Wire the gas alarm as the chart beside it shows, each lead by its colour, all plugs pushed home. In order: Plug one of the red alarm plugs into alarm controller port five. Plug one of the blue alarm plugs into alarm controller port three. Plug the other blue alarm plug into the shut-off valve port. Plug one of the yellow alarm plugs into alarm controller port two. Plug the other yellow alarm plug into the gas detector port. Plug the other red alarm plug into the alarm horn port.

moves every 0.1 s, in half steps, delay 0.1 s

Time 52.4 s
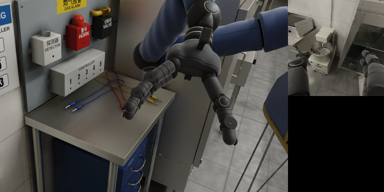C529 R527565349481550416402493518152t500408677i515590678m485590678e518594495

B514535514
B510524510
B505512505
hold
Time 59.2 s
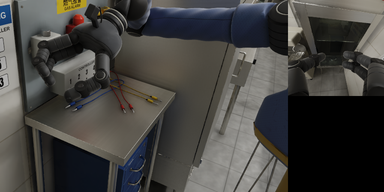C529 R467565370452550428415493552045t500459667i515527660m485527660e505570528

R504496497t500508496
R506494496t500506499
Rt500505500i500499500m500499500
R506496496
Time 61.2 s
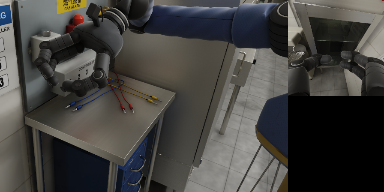C529 R468565370452550428415493552023t500477659i515522660m485522660e508567529

R497496528500504500500 B500505507
R497494532 B500506508
R499496533500502500500 B501506509
R498498530500504500500 B501506509
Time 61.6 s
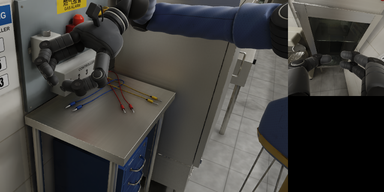C529 R468564371452550428415493552023t500477659i515522660m485522660e510564530

R495498533500504500500 B501506509
R495496536500504500500 B501507510
R496496538500504500500 B501507510
R497496537500504500500 B501507510
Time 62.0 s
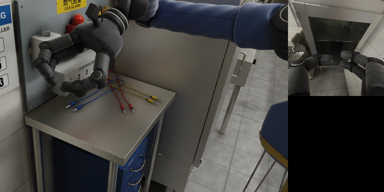C529 R467565370452551428415493552023t500477659i515522660m485522660e514561531

R496498538500504500500 B501507510
R496496538500504500500 B501507510
R495498540500504500500 B501507511
R495498540500504500500 B501508511
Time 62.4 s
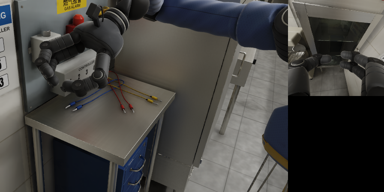C529 R468565371452551428415493552023t500477659i515522660m485522660e519554534

R495496540500504500500 B501508510
R496494538499504502500 B501507510
R495496540499504502500 B501507511
R495498540500504500500 B501508511
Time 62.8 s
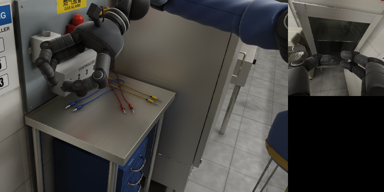C529 R468565371451550428415493553023t500477659i515522660m485522660e526544536

R495496538500504500500 B501508511
R495496538500504500500 B501507510
R496496538 B501507510
R496498538500502500500 B501507510
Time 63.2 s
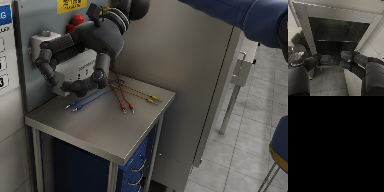C529 R468565370452551429415493553023t500477659i515522660m485522660e533530537

R495496538500504500500 B501507510
R495498536500504500500 B501507510
R496496534500504500500 B501506509
R496496534500504500500 B501506509
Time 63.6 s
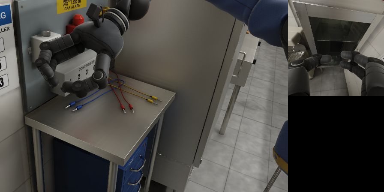C529 R468565370452551429415493552023t500477659i515522660m485522660e541516536

R496496534 B501506509
R498496530499502502500 B501506508
R499498529500504500500 B501505507
R498498526500504500500 B501505507
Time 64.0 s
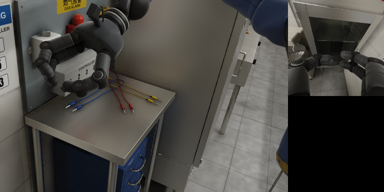C529 R468565370452551428415493552023t500477659i515522660m485522660e547507534

R496496525 B501505507
R497498523500502500500 B500504506
R498496521 B500504506
R501496521500502500500 B501504506
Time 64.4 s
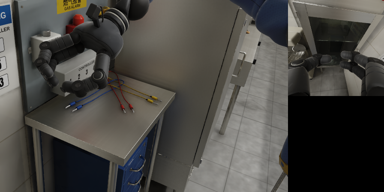C529 R468565370452551428415493552023t500477659i515522660m485522660e551502531

R501496516 B501503505
R500498513500502500500 B500503504
R500498513 B500503503
R502496510500502500500 B500502503
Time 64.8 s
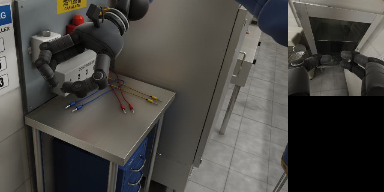C529 R468565370452551428415493552023t500477659i515522660m485522660e553499530

R503496508
R502498505 B500501501
R503496504
hold
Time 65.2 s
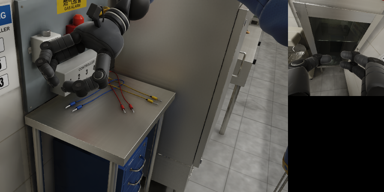C529 R468565371452551428415493552023t500477659i515522660m485522660e555498529

hold
R503498499
hold
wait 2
R501506507
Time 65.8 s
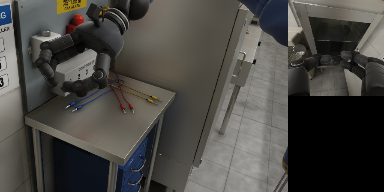C529 R468565371452551428415493552023t500477659i515522660m485522660e555498529

R495520518499502497500
R488542537496504496500
R484558550495504493500
R486556551496504494500
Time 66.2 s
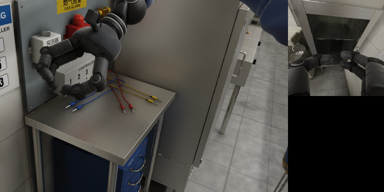C529 R466571375452551428416496554023t500477659i515522660m485522660e557497530

R489548544496504494500
R491544540496506494500e511478496
R490544542497506492500e503456486
R486562558497506487500e500464487
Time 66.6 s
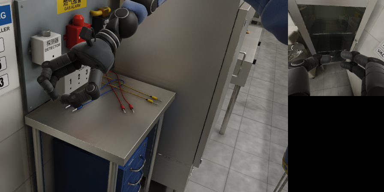C529 R463583386452551428417502556023t500477659i515522660m485522660e560494530

R484578577497510483500e502488496
R485584589497512479500
R487582592496512476500
R492578592497514474500
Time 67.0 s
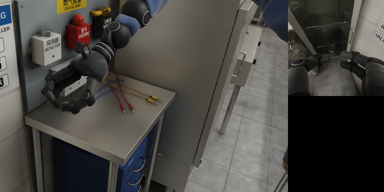C529 R459599402454555430423514562023t500477659i515522660m485522660e561489529

R496574592498518472500
R502570595500520469500
R505566597501520467500
R510558597499522466500
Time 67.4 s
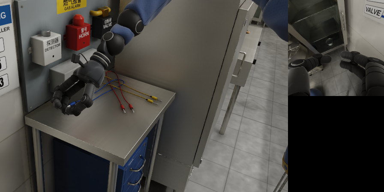C529 R458617423459563434436531570023t500477659i515522660m485522660e561488529

R515552595500526464500e504500500
R519544592501528462500e506496501
R521536587504528462500e504492500
R527530585505528462500e502488496
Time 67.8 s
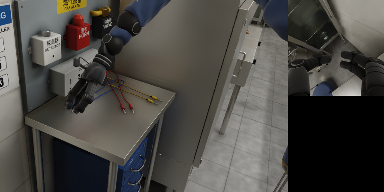C529 R461629444465572440461547579023t500477659i515522660m485522660e563487529

R528524581505530462500
R533518581505532464500
R536514581506532465500
R540508581509534464500
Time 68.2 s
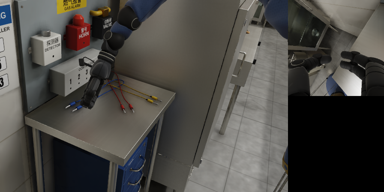C529 R468636463474582449495552585023t500477659i515522660m485522660e566482528

R545504581509536464500
R546502582511536465500e505484494
R546504582513538466500
R544506582515542465500
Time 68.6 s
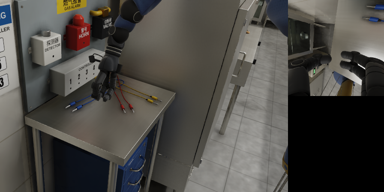C529 R478638482485590459532543584023t500477659i515522660m485522660e569476526

R546506582515544465500
R545508579518546464500
R544512578522550466500
R543514575525552468500
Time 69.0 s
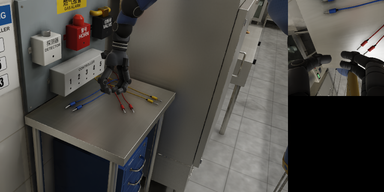C529 R489640501497596473568522570023t500477659i515522660m485522660e568472523

R543518575525550468500e462518492
R538528571522542475500
R537536561520532483500
R523530539514520489500
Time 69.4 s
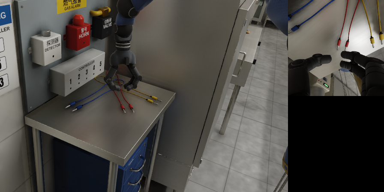C529 R498645518512598487591495541023t500477659i515522660m485522660e563474522

R511522514510512494500
R504512504506506496500
R503502499
hold
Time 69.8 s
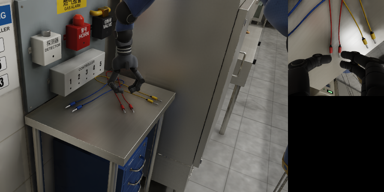C529 R502650524516598492595487530023t500477659i515522660m485522660e559477522

hold
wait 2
R501498498
R498498499
hold
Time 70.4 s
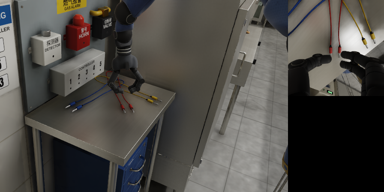C529 R502651524516598493594486530023t500477659i515522660m485522660e559477522

hold
hold
R499508497
R494522499
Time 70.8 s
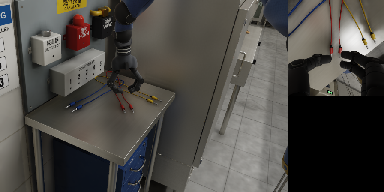C529 R501651524516598493594486530023t500477659i515522660m485522660e559477522

R487540500500498500500
R481550502500496500500
R486544502
R491528500
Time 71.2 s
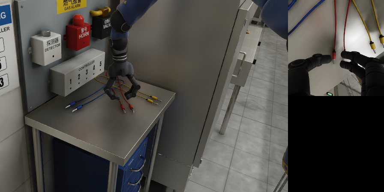C529 R498661524517598492594486532023t500477659i515522660m485522660e553484522

hold
R502498496
hold
R503498499
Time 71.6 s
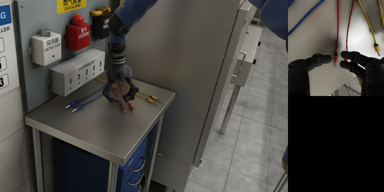C529 R497663524517598493594486532023t500477659i515522660m485522660e551487523

hold
hold
R501500498t500502499i500499499m500499499
R504504497t500507497i500495498m500495498
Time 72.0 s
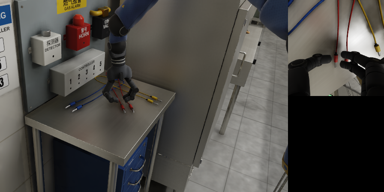C529 R497663524517598493594486532023t500477659i515522660m485522660e551487523

R504506497501500498500t500502499i500498499m500498499
R504508497t500507497i500494498m500494498
R504508497t500497501i500501501m500501501
R503508499t500503499i500497499m500497499
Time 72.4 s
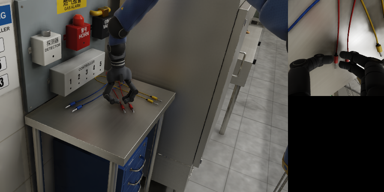C529 R497666524518598493594485532013t500482656i515518658m485518658e549489523

R503508499t500497502i500502501m500502501
R504508500t500503500i500498500m500498500
R505506498t500498502i500501502m500501502
R504508497
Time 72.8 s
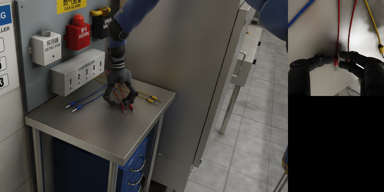C529 R498668524518598493594485532013t500482657i515517659m485517659e548490523

R504508497
R503508499e495522506
R503508499
R505508498
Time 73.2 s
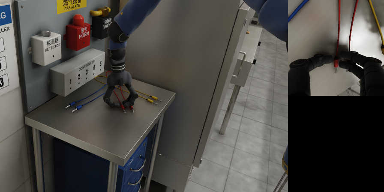C529 R498670523518598493594486532015t500481658i515518660m485518660e548492523

R503496499
R503494499
hold
hold
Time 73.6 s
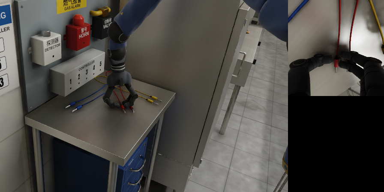C529 R498670523517598493594486532015t500480658i515518660m485518660e548493523

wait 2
R504496497t500505501i500495500m500495500
R504494497t500505500
Rt500505500i500495500m500495500
Rt500504500i500495500m500495500
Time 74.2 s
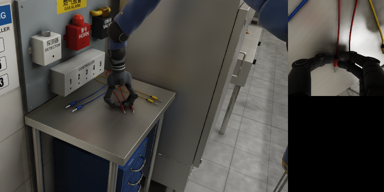C529 R498670523518598493594485532008t500484659i515514660m485514660e548492523

Ri500495500m500494500
Rt500499499i500494499m500499499
Ri500494499
Rt500499499i500494499
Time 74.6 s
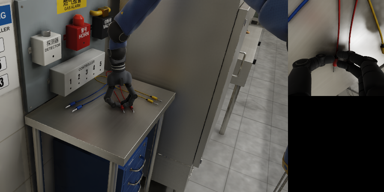C529 R498670523518598493594485532005t500484659i515510661m485513661e548492523

Ri500494500
Rt500504498i500497498m500497498
hold
Rt500505498m500496498
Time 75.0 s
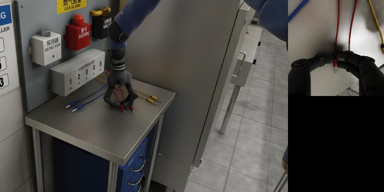C529 R498670523518598493594485532004t500483659i515507661m485513660e548492523

R504498497t500505498i500497498
Rt500505498i500496498
R503498499t500506497m500495498
hold
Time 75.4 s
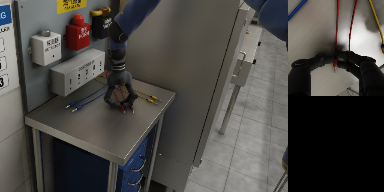C529 R498670523518598493594485532004t500484659i515508661m485513660e548492523

Ri500495497m500494498
hold
Rt500507496i500494496m500493497
hold
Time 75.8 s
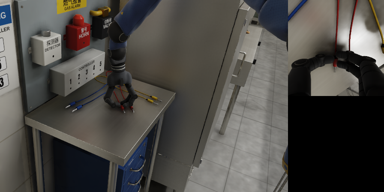C529 R498670523518598493594485532004t500484659i515508660m485513660e548492523

Rt500508495i500493496
hold
Rt500509495m500492496e482506491
Re473498482
Rt500510495i500492496m500491496e473498482
